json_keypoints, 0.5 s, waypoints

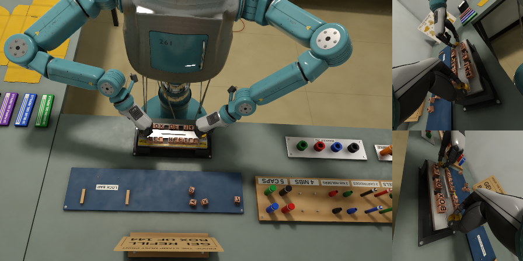R 393 -110 88, 2 1 -100, 68 73 2, 9, tips 15 29 124, 16 61 125, 7 45 62. L 393 104 89, 1 -1 -100, -30 95 -2, 8, tips 16 -30 124, 15 -62 126, 7 -45 63. Base. Camera 860 -15 1017, -46 9 -89, 0 100 10
{"right": {"points": [390.4, -111.6, 207.8, 382.6, -120.7, 87.5, 402.5, -99.2, 88.1], "thumb": [14.9, 28.6, 123.9], "index": [15.5, 60.7, 125.1], "middle": [6.9, 45.1, 62.4]}, "left": {"points": [392.3, 106.3, 209.0, 389.1, 118.0, 88.7, 397.8, 90.9, 89.2], "thumb": [16.5, -30.3, 124.4], "index": [15.2, -62.3, 125.6], "middle": [7.0, -45.1, 62.7]}, "base": [0.0, 0.0, 0.000]}

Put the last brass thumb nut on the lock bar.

{"right": {"points": [390.4, -111.6, 208.8, 384.9, -116.2, 88.6, 400.5, -103.8, 89.1], "thumb": [17.3, 42.4, 119.9], "index": [17.5, 48.1, 121.0], "middle": [6.9, 45.3, 62.5]}, "left": {"points": [387.1, 103.4, 210.1, 388.3, 111.6, 89.9, 388.5, 91.6, 90.2], "thumb": [17.2, -45.1, 120.1], "index": [17.3, -48.4, 121.2], "middle": [6.9, -45.2, 62.8]}}
